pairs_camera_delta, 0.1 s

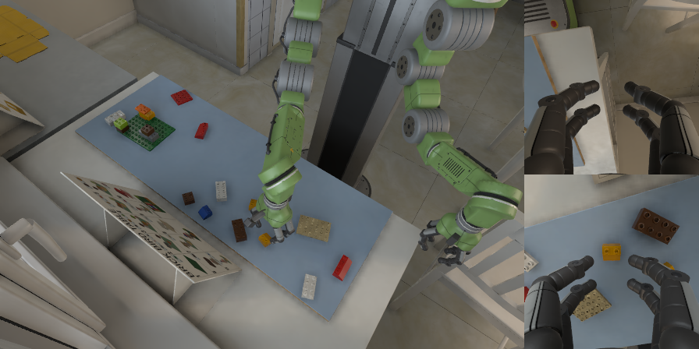R 24 148 930, -6 58 81, -65 -64 41, 44, tips 19 -30 147, 18 30 147, -18 30 147, -18 -30 147. L 468 199 898, -5 58 81, 70 60 -38, 32, tips 18 24 146, 18 -24 147, -18 -24 146, -18 24 146. Base. Camera 919, 6 -58 -81

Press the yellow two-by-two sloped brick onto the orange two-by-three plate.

R: position x=+0 y=+0 z=+0 rotation rx=+0.0 ry=-0.1 rz=+0.0 grip=-1 thumb thumb_x=+0 thumb_y=+0 thumb_z=+0 index index_x=+0 index_y=+0 index_z=+0 middle middle_x=+0 middle_y=+0 middle_z=+0 ring ring_x=+0 ring_y=+0 ring_z=+0 | L: position x=+0 y=+0 z=+0 grip=+1 thumb thumb_x=+0 thumb_y=+0 thumb_z=+0 index index_x=+0 index_y=+0 index_z=+0 middle middle_x=+0 middle_y=+0 middle_z=+0 ring ring_x=+0 ring_y=+0 ring_z=+0 | base forward=+0 left=+0 turn_left=+0.0
